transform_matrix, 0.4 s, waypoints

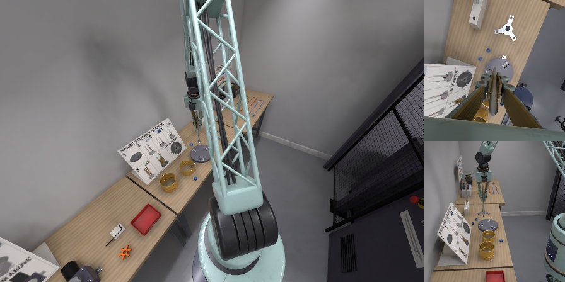R 554 -490 270, 2 -2 -100, -98 -19 -1, 11. Camera 25 141 908, 39 -60 -70, -84 -54 0
matrix: 0.194 -0.981 0.016 0.554 -0.981 -0.194 -0.022 -0.490 0.025 -0.012 -1.000 0.270; gripper: 0.011

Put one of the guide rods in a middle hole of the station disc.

matrix: 0.503 -0.864 -0.002 0.497 -0.864 -0.503 -0.001 -0.423 0.000 0.002 -1.000 0.243; gripper: 0.000
